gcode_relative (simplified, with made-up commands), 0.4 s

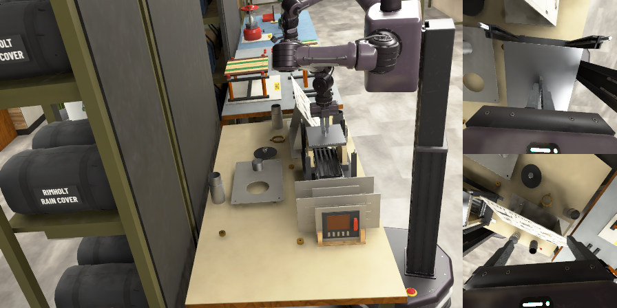R 491 -300 390, 0 0 -100, 74 -67 0, 110. L 295 28 219, 0 0 -100, -97 -26 0, 6. Base. Camera 18 1668 1061, 35 -80 -48, -94 -33 -14

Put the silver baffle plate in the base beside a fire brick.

T2 G91 G1 X1.0 Y-0.8 Z-16.0 A0.0 B0.0 C0.0 S0.0
